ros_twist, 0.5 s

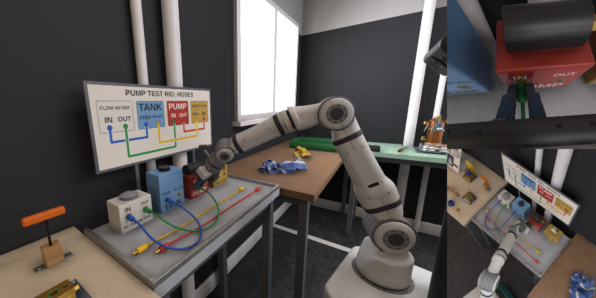R 658 292 59, 64 12 -76, 19 -98 0, 16. Camera -46 781 391, 73 -66 -20, -67 -74 -2

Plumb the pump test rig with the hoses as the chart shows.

twist: {linear: {x: -0.011, y: -0.003, z: 0.003}, angular: {x: 0.00, y: 0.01, z: -0.01}}
gripper: {position: 0.030}
